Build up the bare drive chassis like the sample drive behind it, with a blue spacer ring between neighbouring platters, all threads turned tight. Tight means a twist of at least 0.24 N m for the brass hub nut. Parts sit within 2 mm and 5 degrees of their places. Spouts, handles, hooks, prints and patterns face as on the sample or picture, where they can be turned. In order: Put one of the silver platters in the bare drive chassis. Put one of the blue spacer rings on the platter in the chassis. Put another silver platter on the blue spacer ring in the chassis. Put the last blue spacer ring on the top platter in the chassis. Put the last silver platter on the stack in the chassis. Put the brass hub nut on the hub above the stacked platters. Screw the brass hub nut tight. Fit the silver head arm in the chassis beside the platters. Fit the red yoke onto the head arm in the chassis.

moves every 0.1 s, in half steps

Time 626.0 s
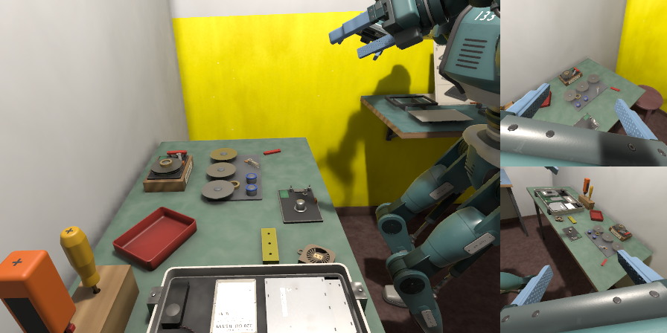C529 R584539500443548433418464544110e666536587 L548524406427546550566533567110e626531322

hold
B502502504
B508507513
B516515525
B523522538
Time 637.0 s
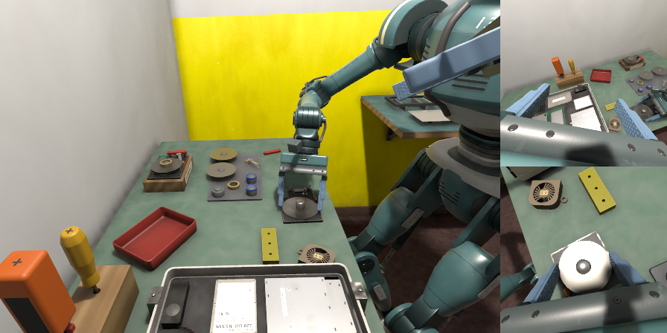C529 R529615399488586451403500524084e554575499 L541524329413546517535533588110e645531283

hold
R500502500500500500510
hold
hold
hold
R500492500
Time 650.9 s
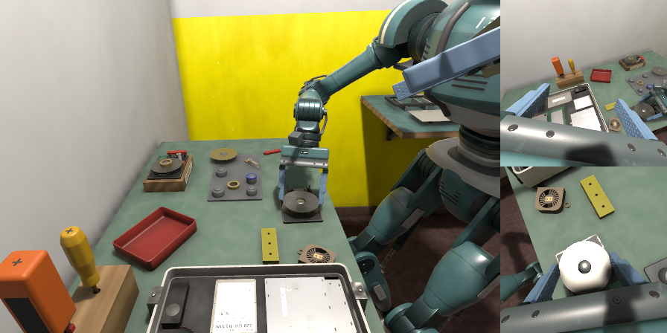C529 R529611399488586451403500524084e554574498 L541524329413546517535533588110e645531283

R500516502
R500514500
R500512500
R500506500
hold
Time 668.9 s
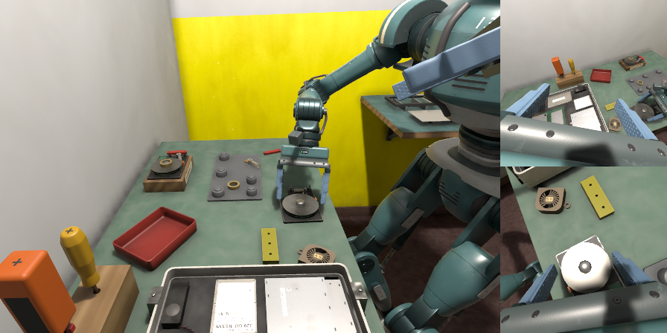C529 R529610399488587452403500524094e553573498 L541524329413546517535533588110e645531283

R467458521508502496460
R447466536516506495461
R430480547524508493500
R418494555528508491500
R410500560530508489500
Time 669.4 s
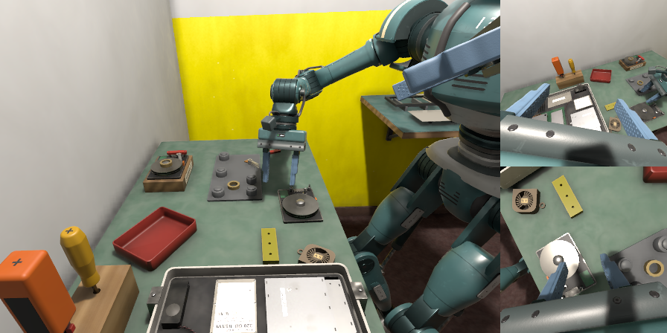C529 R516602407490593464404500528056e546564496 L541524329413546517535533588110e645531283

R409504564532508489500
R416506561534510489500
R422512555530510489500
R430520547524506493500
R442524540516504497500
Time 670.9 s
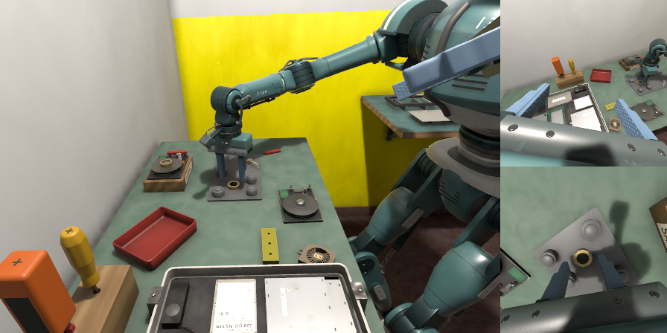C529 R486611428500600500407500536048e538556483 L541524329413546517535533588110e645531283

R502526500
R500520500
R500514500
R500510498
R500506500
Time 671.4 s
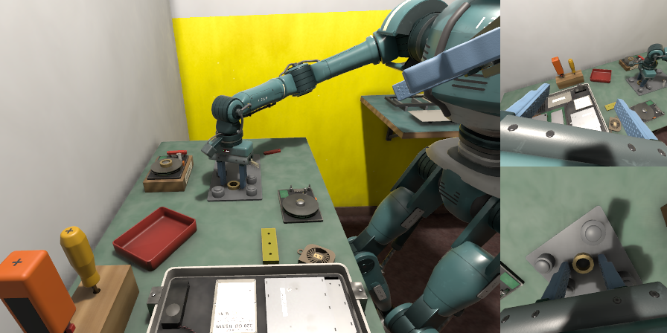C529 R487616428500600500407500536048e539557482 L541524329413546517535533588110e645531283

hold
R500500500
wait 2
R500500500
R500500500500498500460
R500500500500500500460
R500500500500500500460
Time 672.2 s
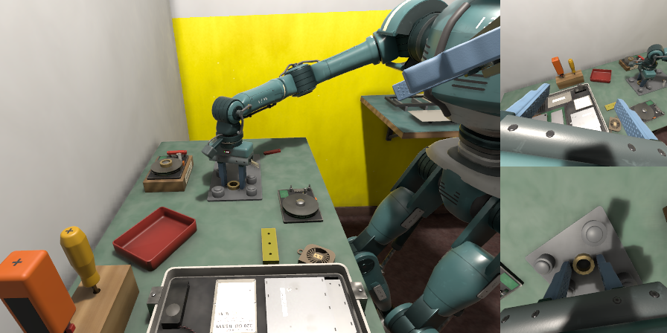C529 R487616428500600500406500535040e539558482 L541524329413546517535533588110e645531283

R500500500500500500461
hold
hold
R500496500
R500490500
R500480500
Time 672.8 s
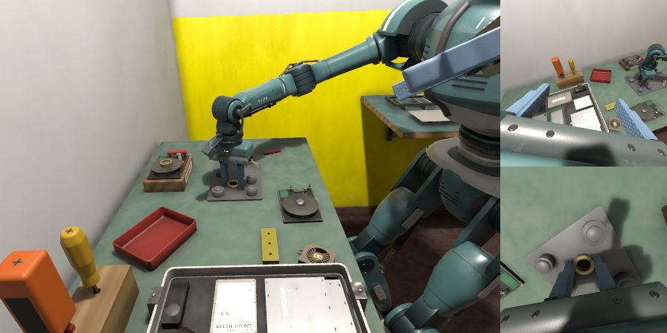C529 R487615428500600500406500535033e539557482 L541524329413546517535533588110e645531283

R500468500
R504462498500494500500
R512462492500482500500
R521466487500472500500
R527470483500466500500
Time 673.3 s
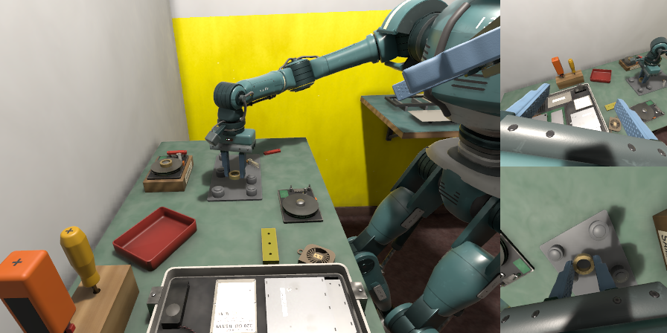C529 R488607427500600500404500527033e538554484 L541524329413546517535533588110e645531283

R531476481500462500500
R531482481500462500500
R529488483500462500500
R525494483500462498500
R525498483500462498500
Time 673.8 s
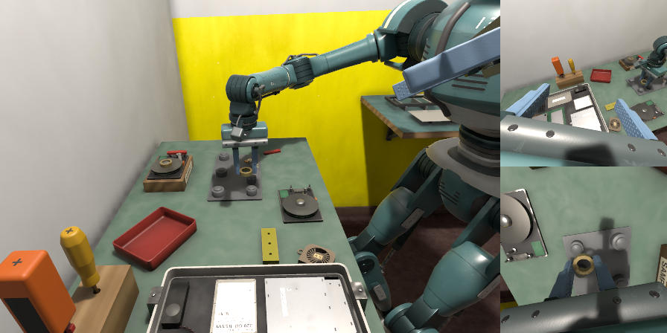C529 R497602422500600500401500489033e537552485 L541524329413546517535533588110e645531283

R527500483500462500500
R529500483500462500500
R529500481500462500500
R529500479500462500500
R531500481500462500500
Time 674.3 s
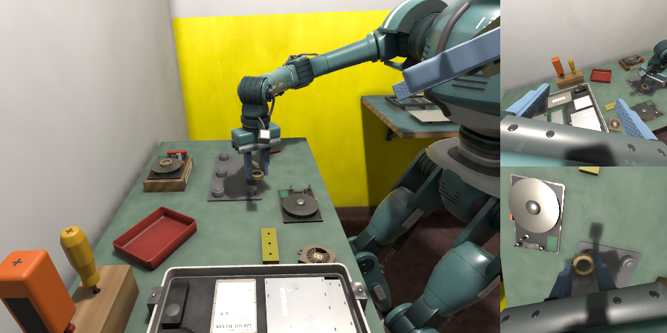C529 R504602417500600500411500455033e537552484 L541524329413546517535533588110e645531283

R531500481498462500500
R529500481498462500500
R529502481500462500500
R529500481500462500500
R529500481500462500500
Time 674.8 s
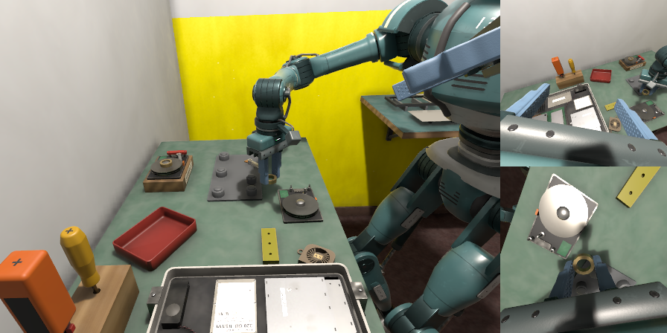C529 R512602412500600500432499427033e537552483 L541524329413546517535533588110e645531283

R527500483500462500500e500506490
R527500483500462500500
R525500485500462500500
R521502487500462500500
R516504489500462500500
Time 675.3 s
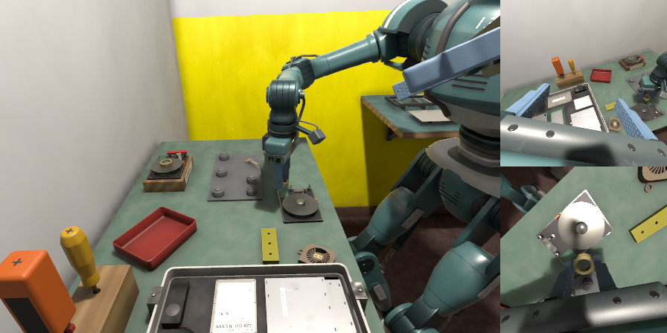C529 R519602407500600500462500408033e537553481 L541524329413546517535533588110e645531283

R521506487500462500500
R531510479500464500500
R537514475500464500500
R535518477500462500500
R529518483500468500500
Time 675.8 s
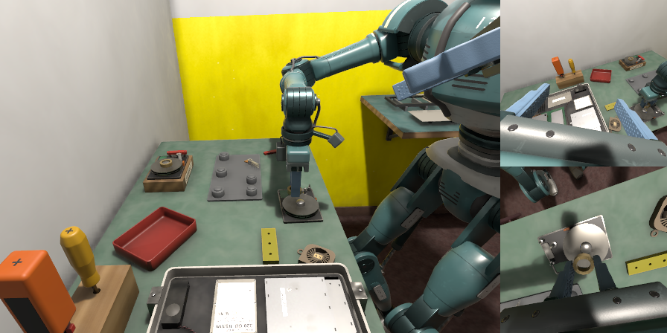C529 R526606402500600500496500400033e537554477 L541524329413546517535533588110e645531283

R521514487500476500500
R512508492500486500500
hold
R500500500
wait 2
R498506500
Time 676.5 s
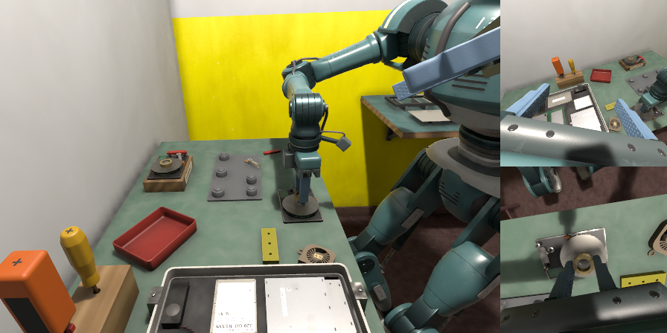C529 R529608401500600500508500400033e537554476 L541524329413546517535533588110e645531283

R498514500
R498518500500498498500
R500516500
R500514500500500500500
R500512500
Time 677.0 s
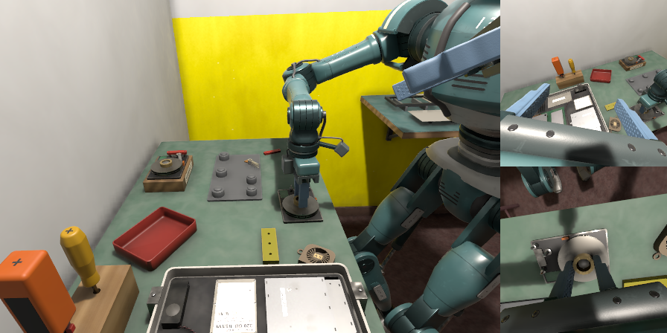C529 R529611401501600500508500400033e537556475 L541524329413546517535533588110e645531283

hold
R500506500
hold
hold
R500508500500542500500
R500510500500586500500
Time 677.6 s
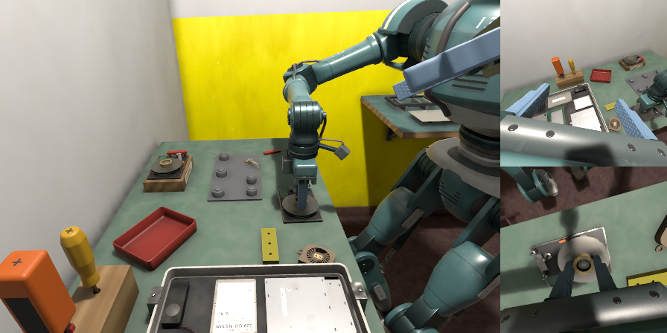C529 R529612401500600500497500400033e537556475 L541524329413546517535533588110e645531283

R500512500500606500500e514530501
R500514500500608500500e516534499
R500514500500608500500
R500516500500608498500
R500516500500606498500
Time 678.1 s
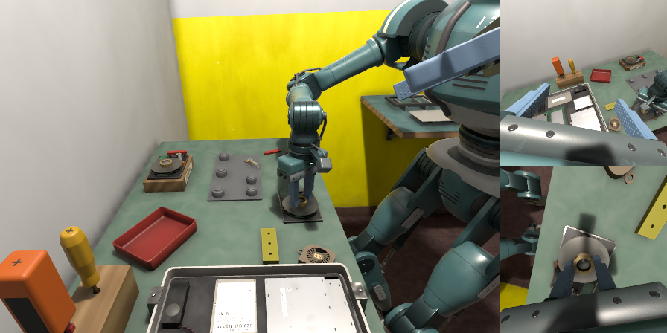C529 R529612400500600499411500454033e540563475 L541524329413546517535533588110e645532283

R500516502500606498500
R500514502500608498500
R500514502500608498500e520536493
R500514500500608498500e522538491
R500514500500608498500e518530493
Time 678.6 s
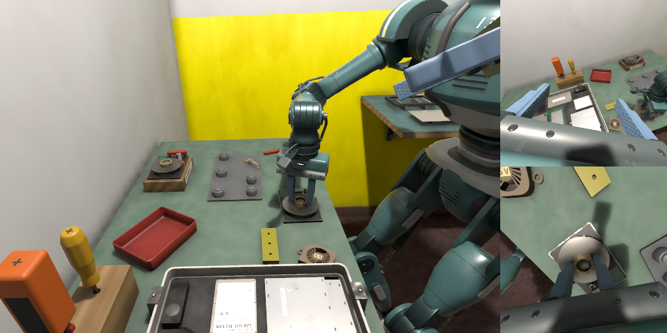C529 R529612400499600500408499538033e544570473 L541524329413546517535533588110e645531283

R500514500500606498500e508512498
R500514502500608496500e502502502
R500514500500608496500e504504502
R500514500500606498500e504506502
R500514500500606498500e506508502
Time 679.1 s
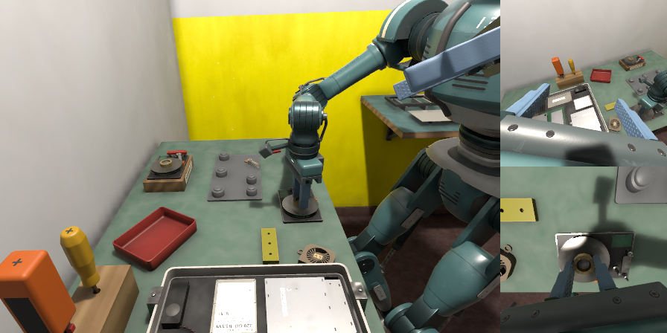C529 R529612401499600500478500598033e545571473 L541524329413546517534533588110e645531283

R500512500500608498500e504506502
R500512500498608498500e504506502
R500510500498606498500e500500504
R500508500500608498500e504504500
R500506500500608498500
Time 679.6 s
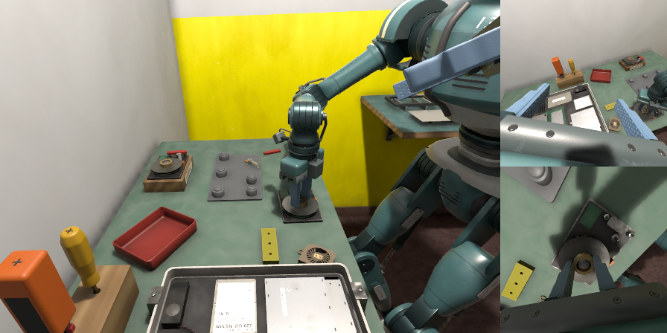C529 R529612401499600500575500566033e545571473 L541524329413546517534533588110e645531283

R500504500498608498500
R500502500498600498510
R500502500500564498500
R500502500500526498500
R500500498
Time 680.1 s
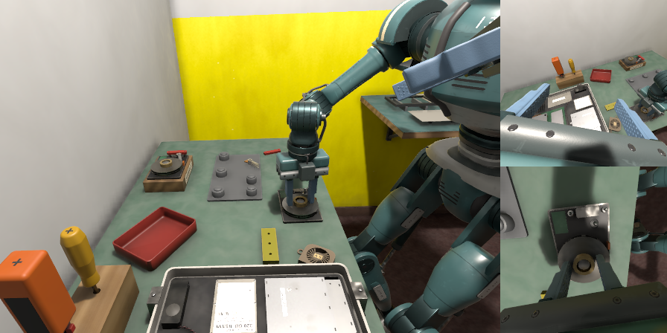C529 R529612401500600500599500514043e549576471 L541524329413546517535533588110e645532283

R500498498500492500500
R500498500500454502500
R500496500500412502500
R500496500500392500500e465452519
R500496500500388500500
